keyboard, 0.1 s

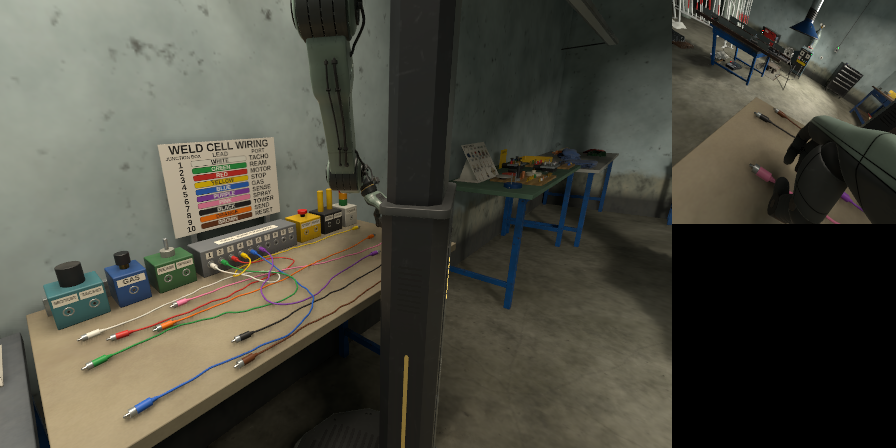R 196 415 1206, 8 99 9, 69 1 -72, 12, tips 23 34 128, 24 78 130, 8 52 89, -13 49 80. Base. Camera 458, -1 30 95, 100 3 0

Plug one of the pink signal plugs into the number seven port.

-
